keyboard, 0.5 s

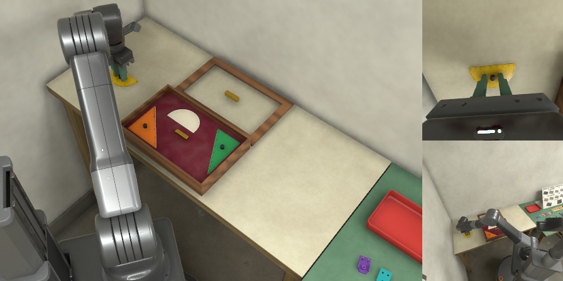R -286 1131 1132, 1 100 0, 76 -1 -65, 24. Base. Camera 1148, 0 79 61, 100 0 0

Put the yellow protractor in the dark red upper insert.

> x24
